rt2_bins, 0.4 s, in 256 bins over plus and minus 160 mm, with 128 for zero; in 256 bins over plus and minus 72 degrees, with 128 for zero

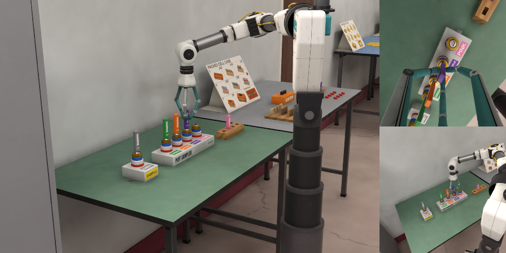R 495 -395 156, 2 -1 -100, -86 51 -2, 15, tips 0 -14 199, 11 7 199, -13 8 199. Base. Camera 181 1844 795, 13 -95 -29, -99 -13 -2

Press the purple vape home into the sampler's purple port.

0 128 128 125 128 128 128 228 128 137 124 113 123 120 143 123 121 128 128 128
